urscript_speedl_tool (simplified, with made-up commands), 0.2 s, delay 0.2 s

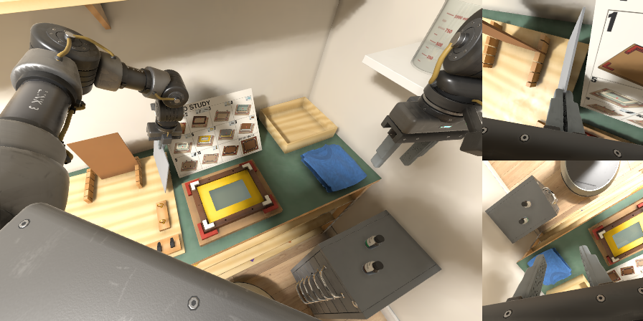R 296 307 243, 0 100 0, -100 0 -8, 50. L -314 587 533, -42 90 9, 84 35 42, 2. Base. Head 20 52. Camera 768, 0 79 62, 100 0 0

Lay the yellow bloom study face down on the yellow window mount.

right: speedl(in_tool([0.000, 0.000, 0.000, 0.00, 0.00, 0.00]), a=5)
right: rq_move(138)
left: speedl(in_tool([-0.076, -0.045, -0.116, 0.00, 0.00, 0.00]), a=5)
left: rq_move(255)
set_base([0.000, 0.000, 0.00])
set_head([0.00, 0.00])
